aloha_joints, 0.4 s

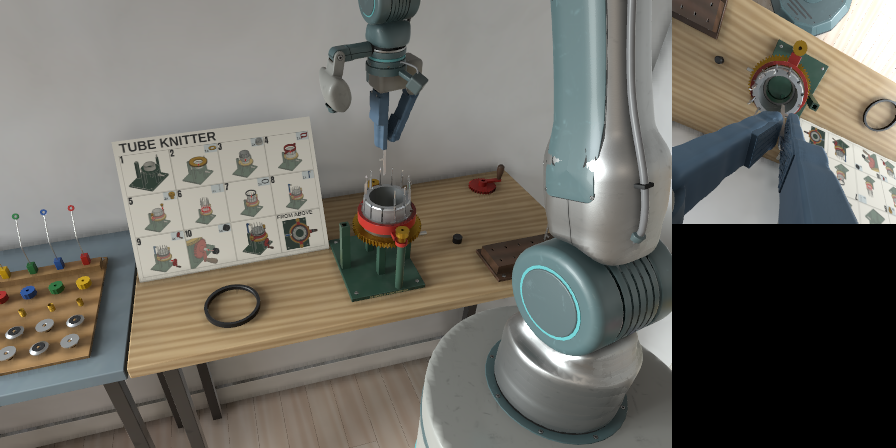R joints -27 13 111 -1 55 1, 454 209 306, 3 0 -100, -43 90 -1, 4. Torso joints 187. Base. Camera -370 258 727, 80 4 -60, 4 -100 -3
[-0.466, 0.228, 1.929, -0.017, 0.958, 0.026, 0.04, 0.187, 0.000, 0.000, 0.000]

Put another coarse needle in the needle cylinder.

[-0.539, 0.291, 1.925, -0.008, 0.893, 0.259, 0.00, 0.187, 0.000, 0.000, 0.000]
